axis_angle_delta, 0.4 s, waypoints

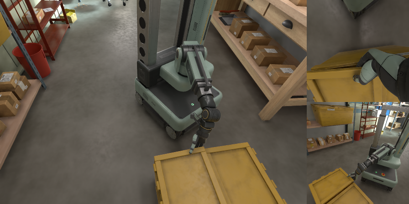R 463 -352 315, 31 -84 -43, -8 43 -90, 14, tips 15 31 124, 20 60 125, 4 60 125, -12 60 123. Camera 641 -808 1179, -50 44 -74, 61 79 5

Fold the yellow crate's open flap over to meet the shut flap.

position: -2.3 1.4 0.2; rotation: 0.23 0.08 -0.97 6.6; gripper: 1.8; thumb: 0.0 -0.2 0.0; index: 0.0 0.2 0.0; middle: 0.0 0.2 0.0; ring: 0.0 0.2 -0.1
